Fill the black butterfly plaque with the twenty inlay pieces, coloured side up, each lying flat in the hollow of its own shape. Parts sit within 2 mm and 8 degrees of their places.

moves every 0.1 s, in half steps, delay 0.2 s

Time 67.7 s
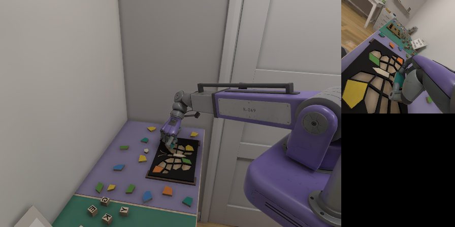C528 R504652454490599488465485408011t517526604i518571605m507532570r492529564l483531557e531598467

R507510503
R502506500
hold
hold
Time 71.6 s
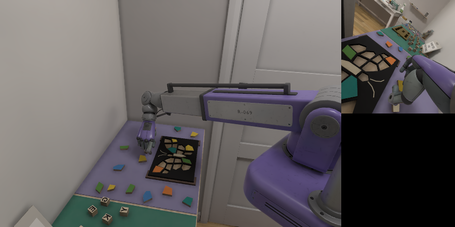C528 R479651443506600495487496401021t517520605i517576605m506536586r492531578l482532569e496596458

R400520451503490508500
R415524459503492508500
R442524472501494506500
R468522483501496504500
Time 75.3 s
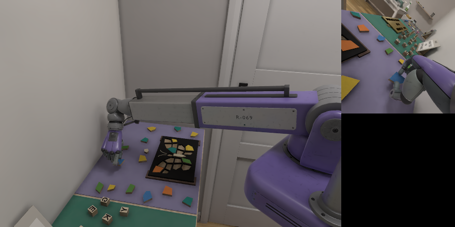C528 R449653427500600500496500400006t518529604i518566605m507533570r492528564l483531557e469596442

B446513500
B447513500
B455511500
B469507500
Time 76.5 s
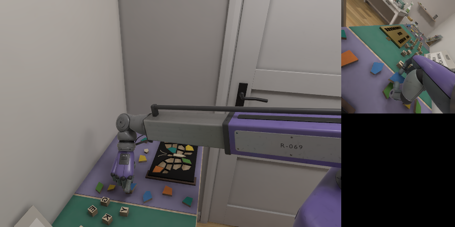C528 R466652394500600500496500400006t518529604i518566605m507533570r492528564l483531557e485596411

R526488532500522502500
R550486562503542504500
R569488589503560506500
R580492605503572506500
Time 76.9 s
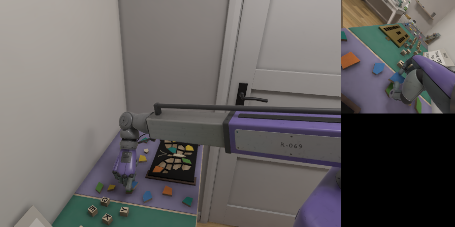C528 R468651397500600500490500401006t518529604i518566605m507533570r492528564l483531557e489595413

R583496609503576508500
R583498609503576508500
R585498608501576508500
R583500609501576508500
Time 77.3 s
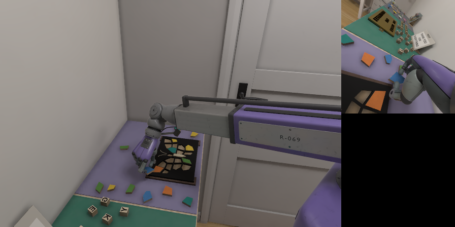C528 R482650417497600502446500416006t518529604i518566605m507533570r492528564l483531557e515594425

R583502611501576508500
R585504610502576510500
R585506608500574510500
R575508600500568510500
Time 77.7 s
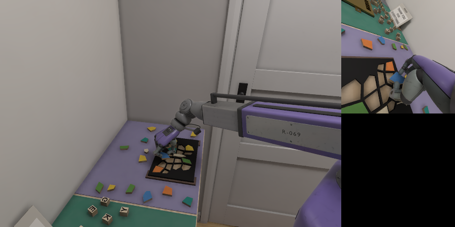C528 R498650439493600505411496455006t518529604i518566605m507533570r492528564l483531557e540594434

R567510589499560508500
R546512561501542506500
R526510532502524502500
R510506512502510500500
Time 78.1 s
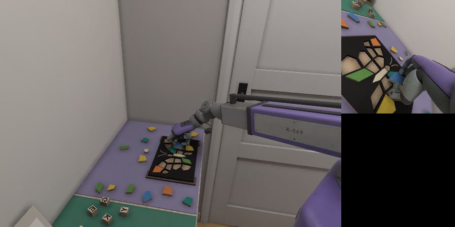C528 R513652459489599508401489501006t518529604i518566605m507533570r492528564l483531557e559598439

R503504504
hold
hold
hold
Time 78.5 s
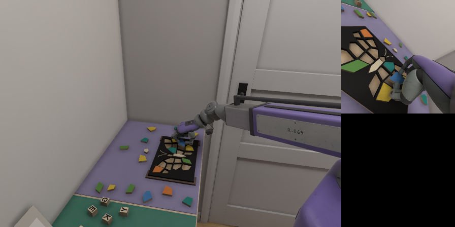C528 R516654464489599509401488512006t518529604i518566605m507533570r492528564l483531557e562599439

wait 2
R502506500
R502512500500498500500
R502514500
R502510498
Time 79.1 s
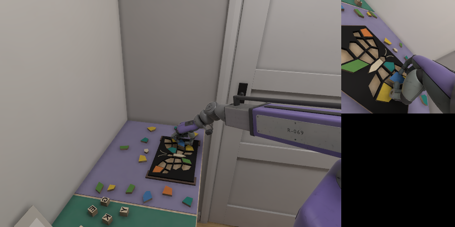C528 R516654464489599509401488511006t518529604i518566605m507533570r492528564l483531557e561600439

R501504496
R503500493
R503500495496500501500
R506500499490500502500
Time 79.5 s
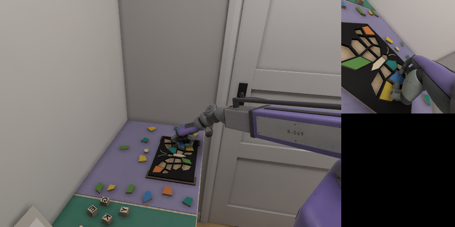C528 R516657464489599509401488510006t518529604i518566605m507533570r492528564l483531557e561602439

R504502499487500498500
R500504500488500492500
R500502500493500493500
hold
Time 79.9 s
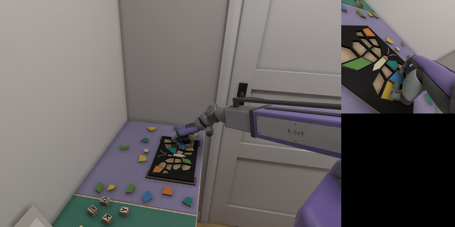C528 R517657463489599504401489511006t517529604i518567605m507533570r492528564l483531557e562602441

hold
hold
R500500500498500498500t500503499i500497498
Rt501500500i500499500r500500499
